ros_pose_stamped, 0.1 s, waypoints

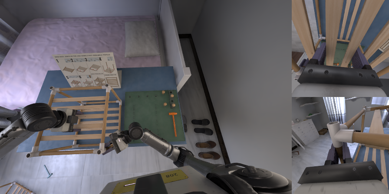R 182 200 241, -36 93 -3, 93 36 2, 14. L 337 321 279, 2 -9 -100, 99 -14 3, 70. Base. Camera 215 -10 785, 36 -6 -93, -17 -98 0
right_pose: {position: {x: 0.1816, y: 0.2002, z: 0.2413}, orientation: {x: -0.400, y: -0.596, z: -0.398, w: 0.572}}
right_gripper: {position: 0.0145}
left_pose: {position: {x: 0.3365, y: 0.3211, z: 0.2790}, orientation: {x: 0.754, y: 0.655, z: -0.022, w: 0.039}}
left_gripper: {position: 0.0703}
base: {forward: 0.0000, left: 0.0000, turn_left: 0.000}

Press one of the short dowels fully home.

right_pose: {position: {x: 0.1831, y: 0.2019, z: 0.2414}, orientation: {x: -0.402, y: -0.597, z: -0.394, w: 0.571}}
right_gripper: {position: 0.0000}
left_pose: {position: {x: 0.3368, y: 0.3220, z: 0.2796}, orientation: {x: 0.756, y: 0.653, z: -0.021, w: 0.037}}
left_gripper: {position: 0.0605}
base: {forward: 0.0000, left: 0.0000, turn_left: -0.001}
